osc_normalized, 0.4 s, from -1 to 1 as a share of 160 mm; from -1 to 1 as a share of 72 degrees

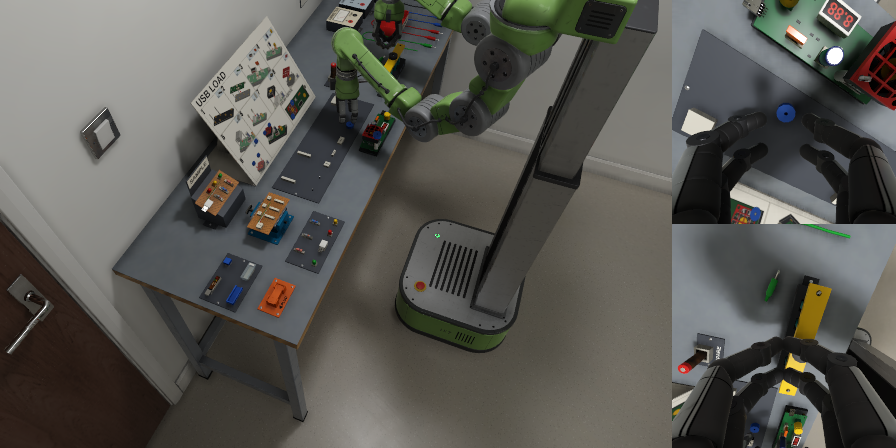R 474 -285 986, 0 0 -100, -97 -24 0, 0, tips 18 -7 146, 18 6 146, -18 5 146, -18 -8 146. L 503 6 910, 0 0 -100, -48 88 0, 34, tips 18 25 147, 18 -25 147, -18 -25 146, -18 25 146. Base. Camera 87 1127 1997, 22 -54 -81, -93 -37 -1

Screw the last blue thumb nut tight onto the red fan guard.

[0.000, 0.000, 0.000, 0.000, 0.000, 0.000, 1.00, 0.000, 0.000, 0.000, 0.000, 0.000, 0.000, 0.000, 0.000, 0.000, 0.000, 0.000, 0.000, 0.028, 0.021, -0.198, 0.000, 0.001, 0.021, 0.45, 0.000, 0.000, 0.000, 0.000, 0.000, 0.000, 0.000, 0.000, 0.000, 0.000, 0.000, 0.000, 0.000, 0.000, 0.000]
